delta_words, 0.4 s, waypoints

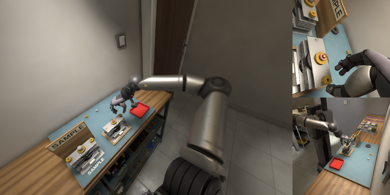R -143 435 370, 0 100 1, -100 0 0, 29, tips 13 19 105, 20 60 105, 5 60 105, -8 34 56. Base. Camera 584, 0 67 74, 100 0 0

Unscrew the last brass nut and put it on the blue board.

R right 1 down 21 near 1 tipnear 1 cw 3 close 1t500501500i500499500m500500500r500500499 B500500500
